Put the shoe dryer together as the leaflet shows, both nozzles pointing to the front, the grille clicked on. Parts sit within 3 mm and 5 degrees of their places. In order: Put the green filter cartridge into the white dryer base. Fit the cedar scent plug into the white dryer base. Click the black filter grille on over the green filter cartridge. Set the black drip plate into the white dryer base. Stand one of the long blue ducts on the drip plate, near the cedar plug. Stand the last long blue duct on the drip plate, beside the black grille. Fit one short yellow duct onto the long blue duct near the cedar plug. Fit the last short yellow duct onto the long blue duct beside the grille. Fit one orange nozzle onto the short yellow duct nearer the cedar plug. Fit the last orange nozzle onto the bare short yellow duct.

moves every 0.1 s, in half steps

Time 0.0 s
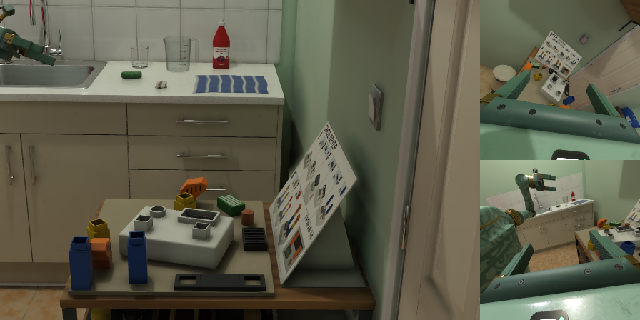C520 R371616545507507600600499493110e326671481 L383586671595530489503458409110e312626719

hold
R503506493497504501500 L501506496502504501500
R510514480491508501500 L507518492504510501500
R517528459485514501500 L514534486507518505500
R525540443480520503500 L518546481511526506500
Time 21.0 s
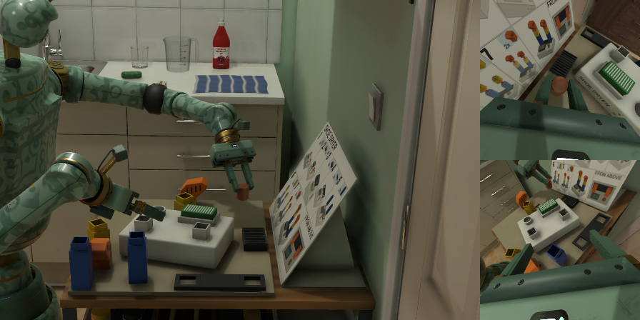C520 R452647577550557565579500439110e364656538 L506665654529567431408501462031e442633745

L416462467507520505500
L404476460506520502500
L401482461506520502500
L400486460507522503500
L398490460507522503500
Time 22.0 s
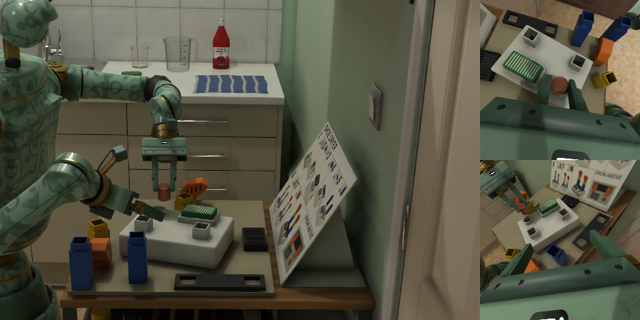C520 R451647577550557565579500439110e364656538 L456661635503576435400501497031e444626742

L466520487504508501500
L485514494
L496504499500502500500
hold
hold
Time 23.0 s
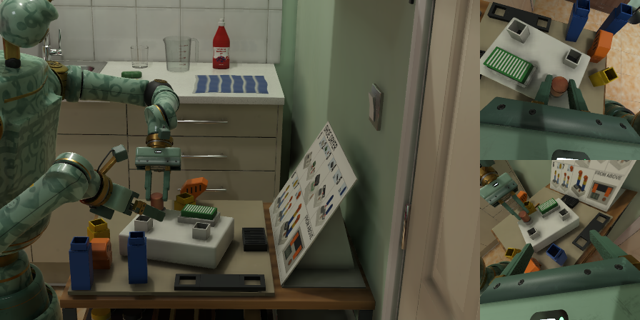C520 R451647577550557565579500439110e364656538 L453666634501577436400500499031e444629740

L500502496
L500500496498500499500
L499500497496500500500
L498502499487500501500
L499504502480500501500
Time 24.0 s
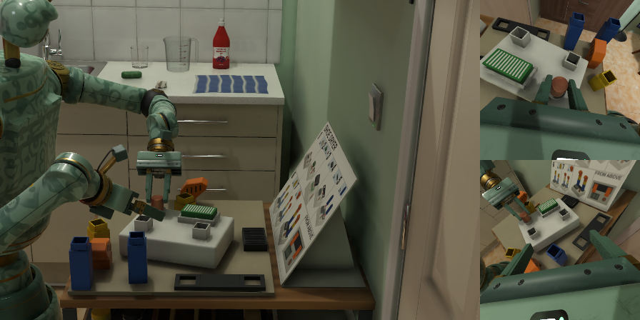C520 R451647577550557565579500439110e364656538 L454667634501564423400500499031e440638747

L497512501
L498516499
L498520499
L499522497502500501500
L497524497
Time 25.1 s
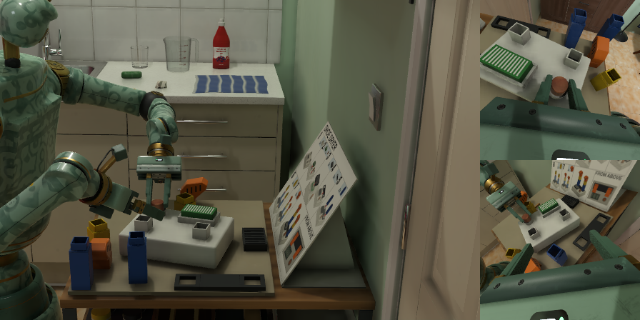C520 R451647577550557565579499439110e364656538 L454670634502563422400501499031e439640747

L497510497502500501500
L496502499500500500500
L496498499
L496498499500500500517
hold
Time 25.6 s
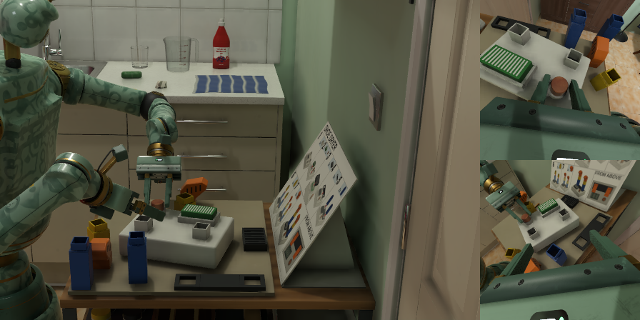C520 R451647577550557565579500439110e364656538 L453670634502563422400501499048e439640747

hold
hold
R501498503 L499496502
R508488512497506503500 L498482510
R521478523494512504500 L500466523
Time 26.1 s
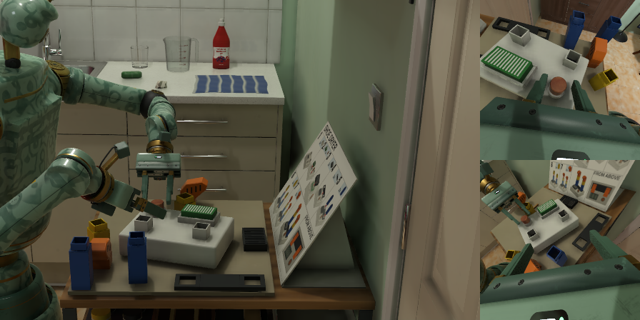C520 R453645579551559562577500437110e365656538 L453668635502563422400501499048e439639748

R544486542491516507500 L504456546
R565502561488522510500 L509456567
R575516568487526512500e591494532 L513468586
R575522568487526512500e593498543 L514478595
R577528569488528515500 L516484600
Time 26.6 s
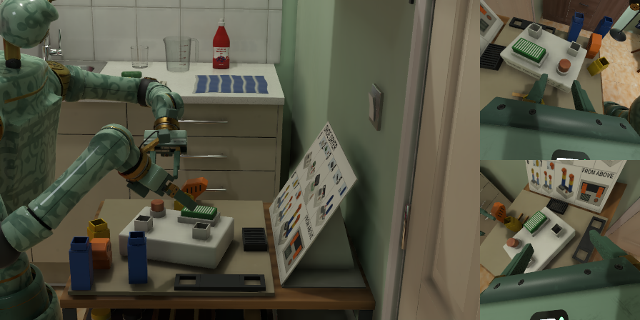C520 R471648595555571544562500422110e386652544 L456659656502563422400502499048e433633765

R575530568488528515500e586480549 L518488601
R573532568488528515500e581466545 L518490601
R572534565491526514500e577454546 L517492598
R572536565492526516500e576448554 L516492600
R571538567492528516500e576444565 L518490601
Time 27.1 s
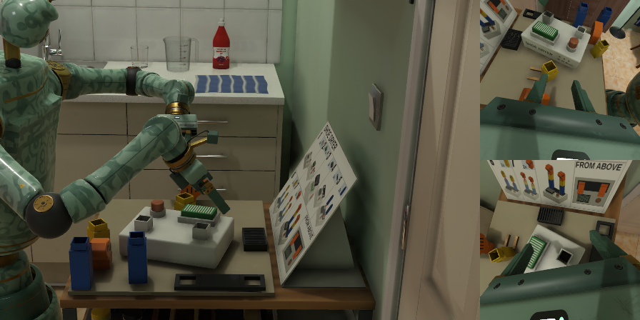C520 R492658613552582523541500409110e408642557 L461656684502563422400502499048e419629782

R570538569492528516500e572444576 L518492601
R569540566494526517500e567444589 L519494599
R568542564496526518500e560446603 L519494599
R564548562496526516500e550452617 L519494599499502502500
R545560545497526514500e533476606 L516494594
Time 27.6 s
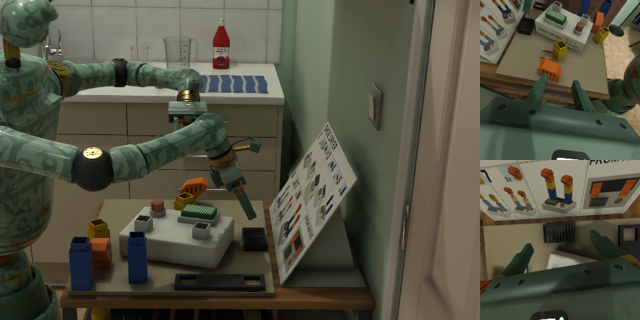C520 R510670630542591507517500402110e426628583 L467654711501562422400501500048e406624792

R526572522497524514500e518502588 L515494585502500501500
R511564506498518512500 L510496564
R504548501499512508500 L508498546
R500526500 L504498525500500500500
hold
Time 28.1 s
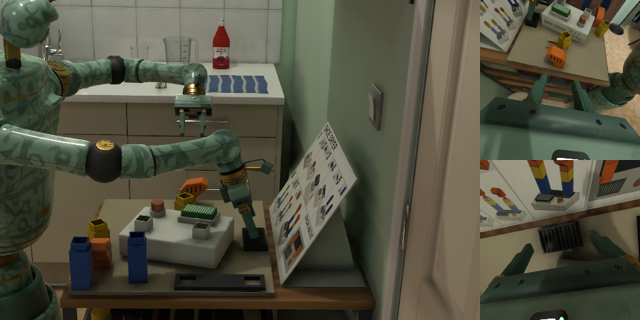C520 R513683631535594501505499400110e429629598 L470653724501562422400501499048e402623794

hold
hold
hold
hold
R500510500
R500520500502500501500
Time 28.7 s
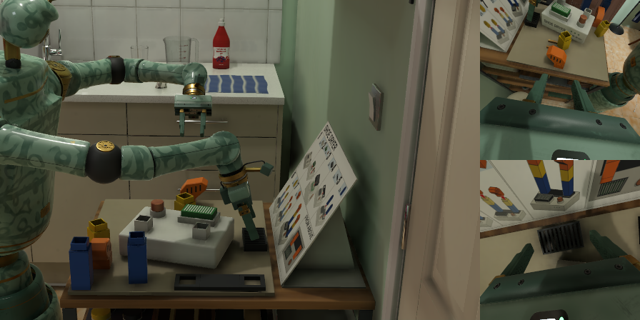C520 R513684631535594501505500400110e429630598 L469653724501563422400501499048e402622794

R501526503
R502528501
R502524501
R504520501
R503516499
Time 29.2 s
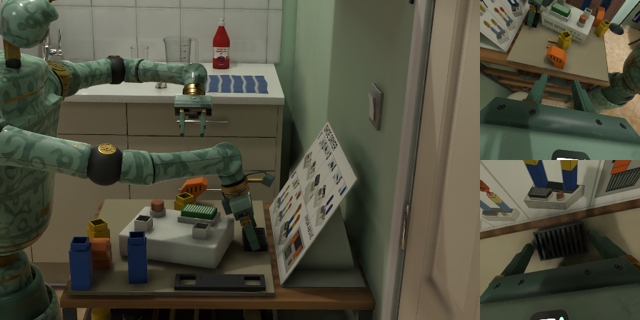C520 R514691631535594502505500400110e428632602 L469653724501563422400501499048e402622794

R503512499
hold
hold
R498498499
hold
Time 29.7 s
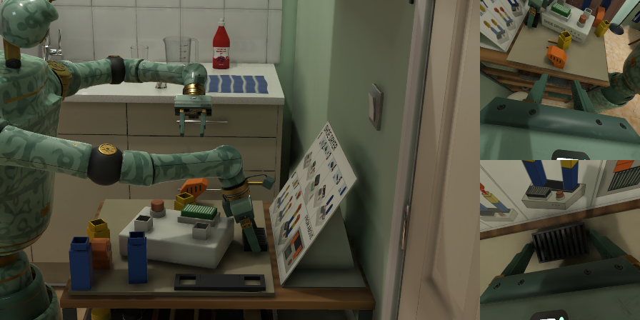C520 R514692631535594502505500400110e428633604 L469653724501563422400501499048e402622794

hold
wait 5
R498496499500500500460
R498496499500500500460
R500498500500500500460
R499500502500500500490
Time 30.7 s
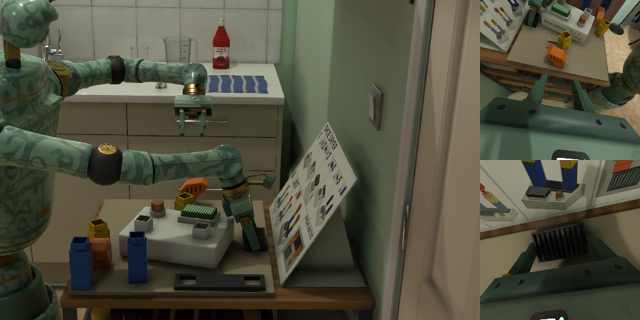C520 R514692631535594502505500400092e428633604 L469653724501563422400501499048e402622794

R499496502500500500490
R498486499500500500490
R498474499
R498466499
R498470499
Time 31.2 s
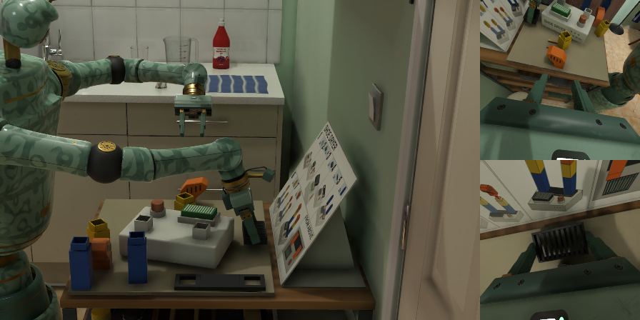C520 R514686631535594502505500400092e429631602 L469653724501562422400501499048e402623794

hold
R500496500
hold
hold
R497488501500494500500
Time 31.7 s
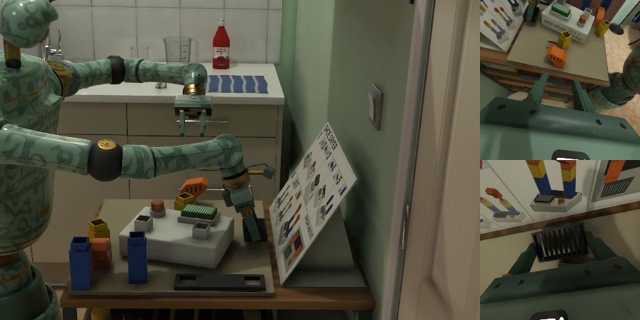C520 R514685631535594502506500400092e429630602 L469653724501562422400501499048e402623794

R497478503500486500500
R497466501500476500500
R499456504500470500500
R499452504500468500500
R495452502500466500500
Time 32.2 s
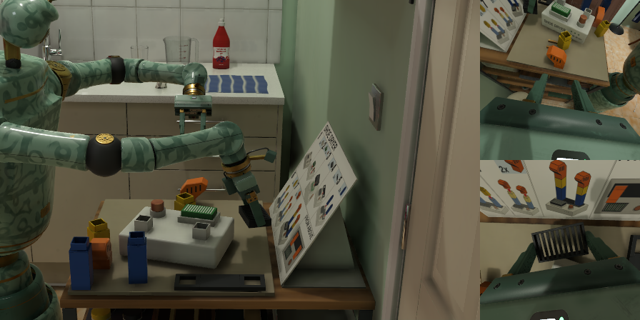C520 R514675632533594510530500405092e429625598 L469653724501562422400501499048e402623794

R485456501502464501500
R475460499502464501500
R464466499500464500500
R456474498500466500500
R452480497500466500500
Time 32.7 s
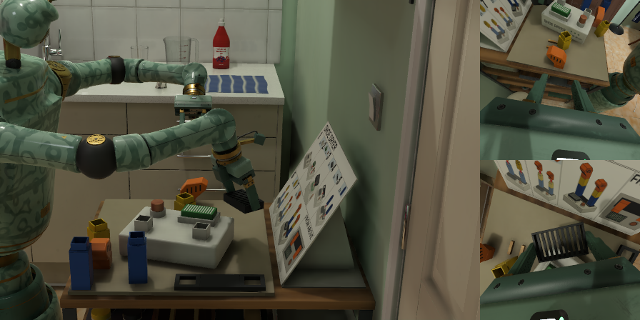C520 R505666632528594520560499420092e428622586 L469653724501562422400501499048e402623794

R450484496501466503500
R450486496501466503500
R448488498499464502500e485506460
R448490498500464500500
R448492498500464500500
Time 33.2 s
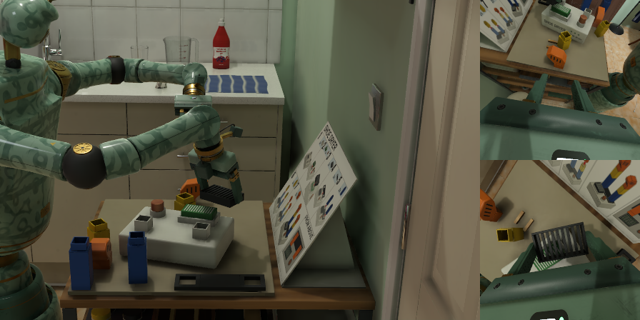C520 R492663631520594528583499444092e424623574 L469653724501562422400501499048e402622794

R448496496501466503500
R450498496501466503500
R454506498500468500500
R460514498500472500500
R473516498499478502500
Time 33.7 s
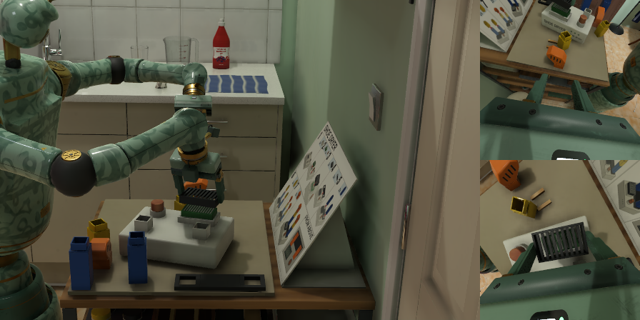C520 R480664631511594533596500471092e420624566 L469653724501562422400501499048e402622794

R488514498499484502500
R496510499
R497504501500498500500
hold
hold
R500504500
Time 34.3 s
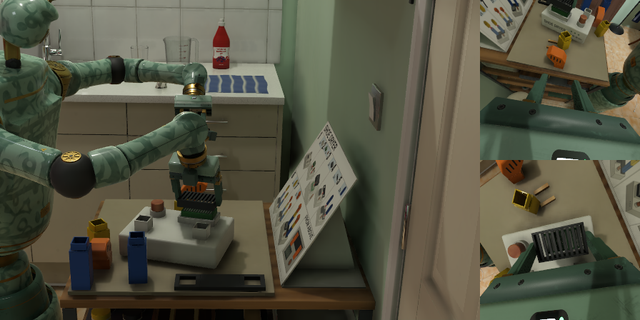C520 R479666631508594533597500476092e419624566 L469653724501563422400501499048e402622794

R501510498
R499510497
R498508499
R500508500
R500510500
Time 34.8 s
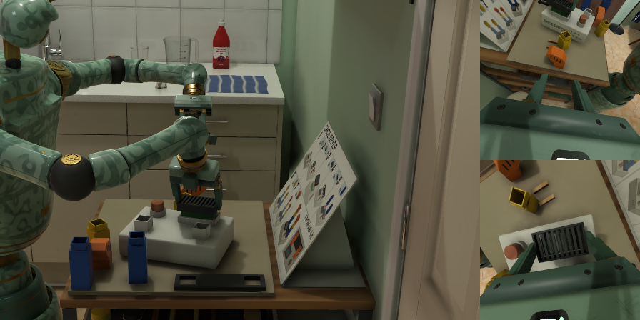C520 R479669630508594533597500476092e419626566 L469653724501563422400501499048e402622794

R498510499
R498510499
hold
hold
hold
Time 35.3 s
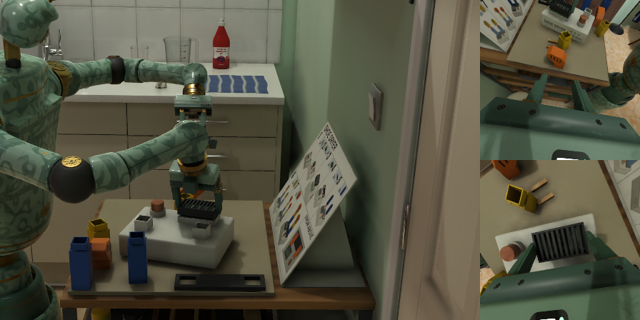C520 R479671630508594533597500475092e419627566 L469653724501563422400501499048e402622794

R497502501
R497506501
R500508500
R499510502
R499514502
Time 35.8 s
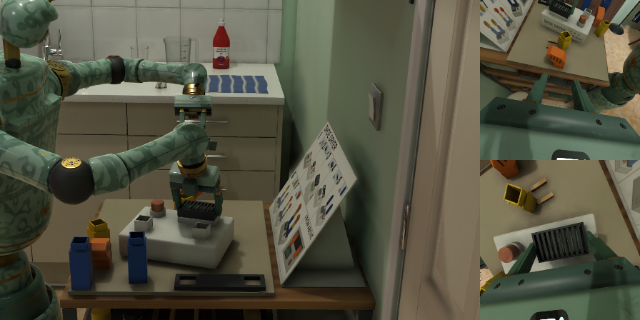C520 R479672631509594533597500475092e419628566 L469653724501563422400501499048e402622794

R499520504
R499526504
R499528504
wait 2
R499518504
R497508501
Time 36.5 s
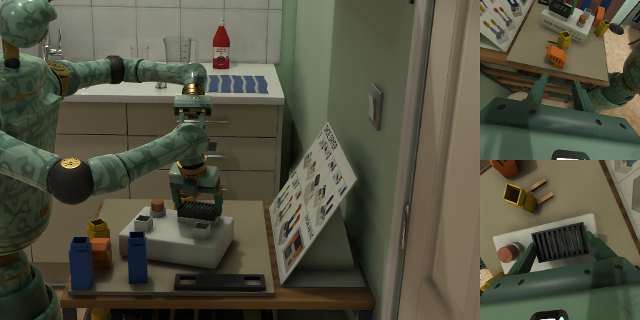C520 R479672630509594534597500475092e419628566 L469653724501563422400501499048e402623794

R497498501
R498492499
R498490499
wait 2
R497492501
R497496501500500500517
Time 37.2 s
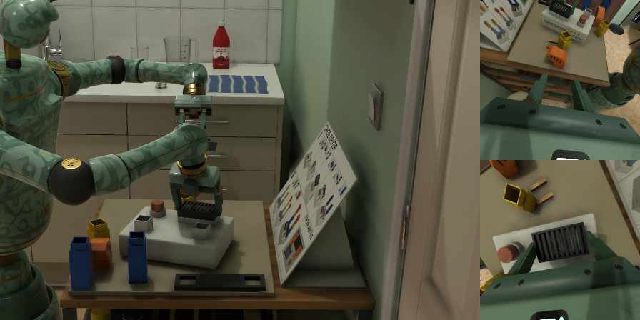C520 R479672630509594533597500475092e419628565 L470653724501563422400501499048e402622794

hold
hold
R498502499
R499500497 L500500500
R498482495
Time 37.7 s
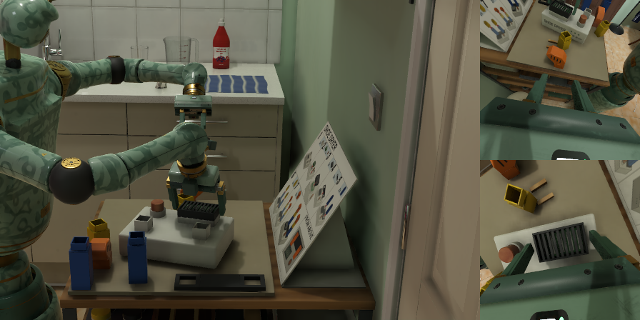C520 R479672630509594534597500475109e419627565 L470653724501563422400501499048e402622794

R494462493500502500500
R480448490503512499500
R464444489505522498461
R443460492507530498500
R431482491507534498500
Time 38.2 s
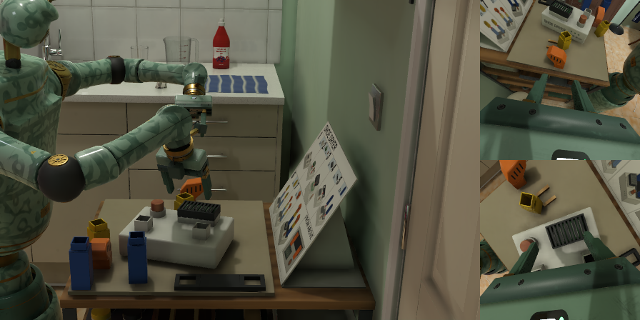C520 R471660628515593535592499461073e414624558 L469653724501562422400501499048e402622794

R433498475507534498500e449528442
R443506453508534496500
R463510433508534496500
R481512420506534496500
R495514417506534496500
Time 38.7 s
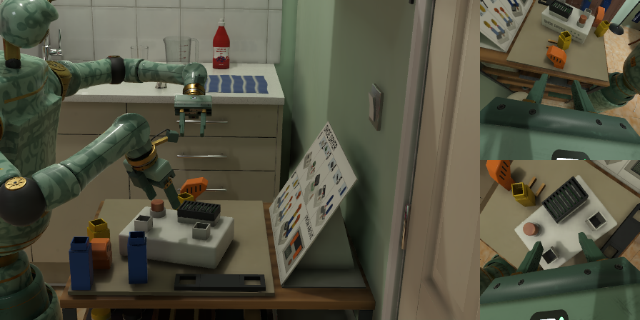C520 R459661615530589534575500434070e397630542 L469653724501562422400501499048e402622794

R504514416506534496500
R510514416504534495500
R516516416504534495500
R524518419505534493500
R532522425503534493500
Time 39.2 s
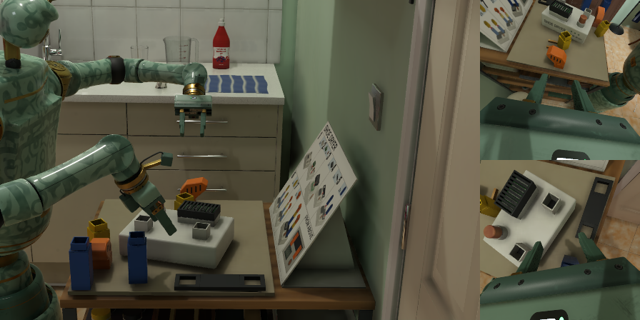C520 R462666592544586526550501413070e382631533 L469653724501562422400501499048e402622794

R546526438503534493500
R560532454503534493500
R569536475501534492500
R573540489501536492500
R568548495501536492500
